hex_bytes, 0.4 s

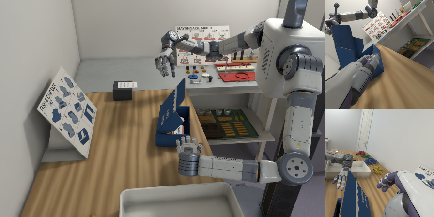R 37 529 1206, 20 81 -55, -52 -39 -76, 65, tips 15 7 125, 24 87 126, 6 87 125, -10 40 66, -22 39 59. L 119 761 850, 3 93 38, -7 38 -92, 29, tips 55 -104 74, 26 -143 97, 4 -153 102, -18 -144 97, -40 -123 85. Base. Camera 797, 1 51 86, 100 -1 0

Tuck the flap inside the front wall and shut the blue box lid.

893A279A18D9501C8553F8008008008008008008008008008008008008008008008006769027F4802817B1A800800800800800800800800800800800800800800800800800800
